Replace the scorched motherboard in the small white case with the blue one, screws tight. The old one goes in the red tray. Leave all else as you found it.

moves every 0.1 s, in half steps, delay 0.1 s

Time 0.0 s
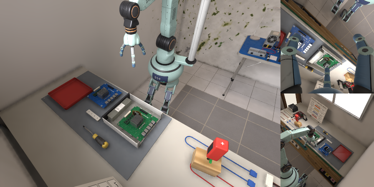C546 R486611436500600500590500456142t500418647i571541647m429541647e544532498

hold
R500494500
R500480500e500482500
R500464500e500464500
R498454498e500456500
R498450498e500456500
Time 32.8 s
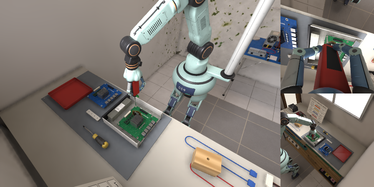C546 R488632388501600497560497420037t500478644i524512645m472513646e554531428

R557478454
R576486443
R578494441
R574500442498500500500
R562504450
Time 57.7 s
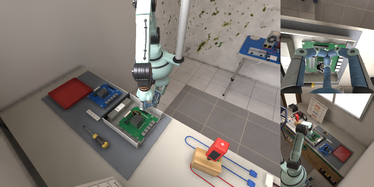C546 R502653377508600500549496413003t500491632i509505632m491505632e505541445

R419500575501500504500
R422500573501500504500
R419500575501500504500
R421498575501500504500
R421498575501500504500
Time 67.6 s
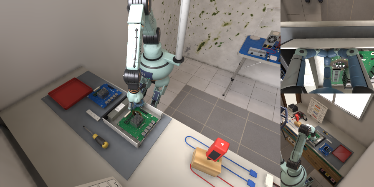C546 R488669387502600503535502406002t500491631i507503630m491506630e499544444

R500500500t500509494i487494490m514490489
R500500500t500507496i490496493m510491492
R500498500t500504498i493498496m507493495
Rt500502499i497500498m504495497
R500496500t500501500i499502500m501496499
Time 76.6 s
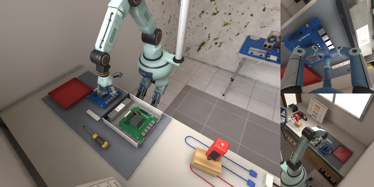C546 R447653400499600499482499402012t500486633i513507633m488507633e486538458

R546502382496536499500
R548502383496536497500
R545502388496534497500
R538514401496532499500
R528534426498528500500
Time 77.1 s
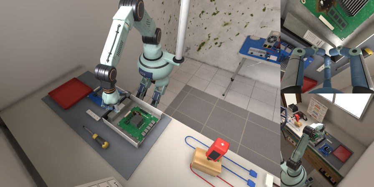C546 R460653368499600498450498413012t500486633i513507633m488507633e489551441

R517544454498522500500
R508544481498512500500
R500532498
hold
hold
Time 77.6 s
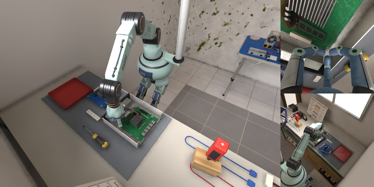C546 R464663357499600498437498423012t500486633i513507633m488507633e490563432

R500500500
hold
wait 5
R496512499
R492524499
R494524499
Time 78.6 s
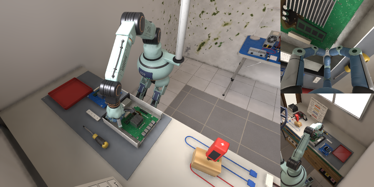C546 R464664357499600497437497423012t500486633i513507633m488507633e489563431

R498518500
R500512502
R500508500
R500506500
hold
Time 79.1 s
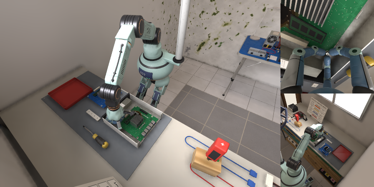C546 R463669357499600497437497423012t500486632i513507633m488507633e489566430

hold
Rt500504501i496498500m504497500
R500502500
Rt500504501i496498500m504497500
Rt500501499i497498498m503498498
Rt500506495i490495492m510494492
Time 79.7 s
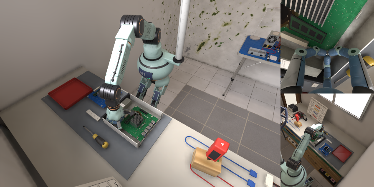C546 R463669357499600497437497423007t500489633i511506633m490506634e489565430

R500502500t500511491i485491486m516491485
Rt500512491i483490485m517490484
R502498498i486490488
Rt500509495i489490491m511494492
R500496500t500506496i492492493m507496494
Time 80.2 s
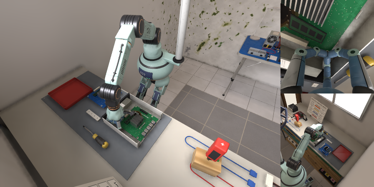C546 R463669357499600497437497423001t500491630i507506630m494503630e489565430

Rt500504498i496493496m504498497
R500496500t500501499i499495498m501500499
Rt500501500i500495500m500501500
R500496500
Rt500502499i499496498m499501500
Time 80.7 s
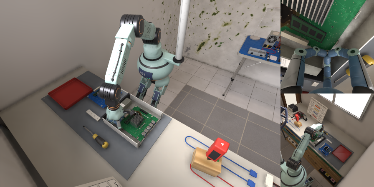C546 R463668357499600497437497423002t500489632i509506632m494503630e489565431

R502498500m501499499
R502498500
R500498500
hold
hold
R500486500i499496498
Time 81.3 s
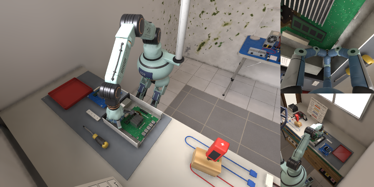C546 R463667357499600497437497423002t500489632i509505632m494503630e489565431

R500470500
R500450500
R493438505
R466450530
R439474558
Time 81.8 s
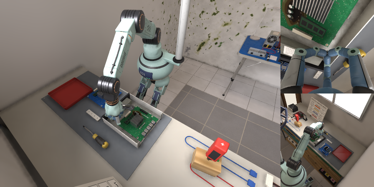C546 R462657357499600497437497423003t500489632i510505632m495503630e490560434

R424490573
R421498577502500498500
R423500575t500503498
R421500575
R421500575502500500500
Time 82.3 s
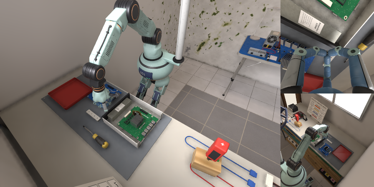C546 R443654376500600498437498422003t500489632i510505632m495503630e482552444

R423498575
R421500575
R421500575504500501500
R423500575
R426504572
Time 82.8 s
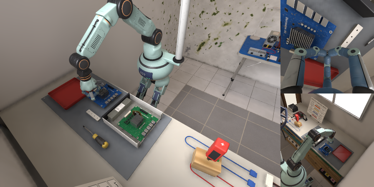C546 R421653398500600499437499422003t500489632i510505632m495503630e472549454

R436520561
R453540544
R476546522502500500500
R493542507
R502524500
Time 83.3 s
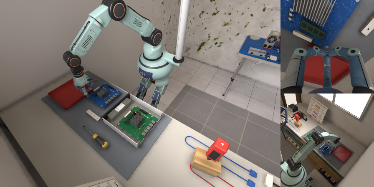C546 R407661412500600500437500422003t500489632i510505632m495503630e464553458

R502508500
hold
R500500500
hold
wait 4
R496506501
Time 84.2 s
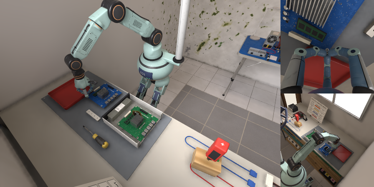C546 R407664412500600500437500422003t500489632i510505632m495503630e463554457

R492514501
R494514501
R498510502
hold
R500502500
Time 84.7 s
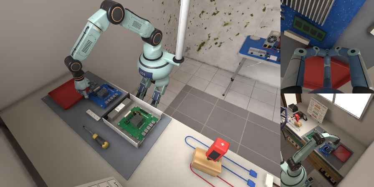C546 R406667412500600500437500422003t500489632i510505632m495503630e462556457

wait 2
R498502500
R498504500
R500506500
hold
R500502500
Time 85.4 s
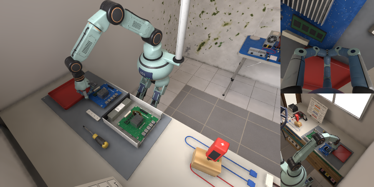C546 R405668412500600500437500422003t500489632i510505632m495503630e462557456

Ri498497499
hold
hold
Rt500501499i499498499
Rt500500499i500500499
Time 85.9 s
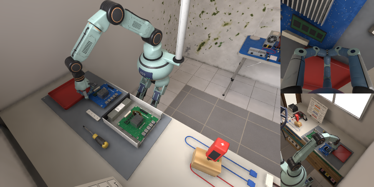C546 R405668412500600500437500422003t500489632i510505632m495503630e462557456

Rt500498500i502501500m498501500
Rt500497500i503501500m497502500
Ri502501500
Rt500499500
hold
hold
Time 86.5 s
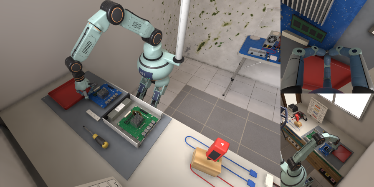C546 R405668412500600500437500422008t500486632i512506632m493504629e462557456

R500502498m498501501
R502506498
R504506499m498501502
R508506499
R506506499
R503506496
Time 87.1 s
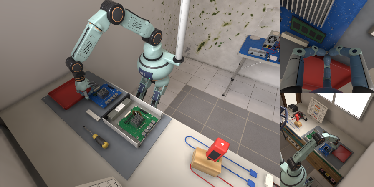C546 R406668412499600500437500422009t500486632i512506632m491505630e462556456

R499506496m500500502
R496506499
R494506501
R495506503m500503502
R499506506
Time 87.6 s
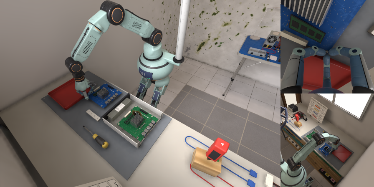C546 R405668411499600500437500422007t500486632i512506632m493502629e462557456

R501504506
R503504505m497503503
R506506501m496502503
R506506499
R507506497m496501503
